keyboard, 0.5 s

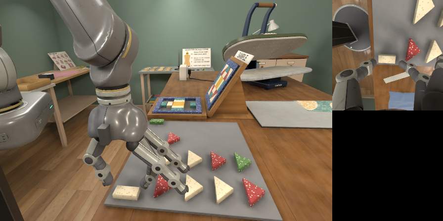R -99 284 336, 0 100 0, 99 0 -14, 60, tips 0 -43 176, 30 125 157, 0 41 178, -30 124 157. Base. Camera 340, -1 36 93, 100 4 0

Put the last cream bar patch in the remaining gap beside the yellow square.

> a2 f20
